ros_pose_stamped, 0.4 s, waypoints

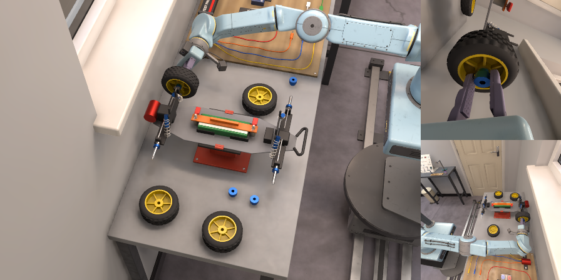R 804 203 137, 8 100 1, -52 4 85, 24. Base. Camera 463 1164 1301, 15 -53 -83, -97 -25 -2
pose: {position: {x: 0.8035, y: 0.2033, z: 0.1375}, orientation: {x: -0.162, y: 0.686, z: 0.674, w: 0.220}}
gripper: {position: 0.0239}
base: {forward: 0.0000, left: 0.0000, turn_left: 0.000}

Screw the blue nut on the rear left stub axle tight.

pose: {position: {x: 0.8129, y: 0.2021, z: 0.1384}, orientation: {x: 0.134, y: 0.693, z: 0.707, w: -0.041}}
gripper: {position: 0.0165}
base: {forward: 0.0000, left: 0.0003, turn_left: 0.000}
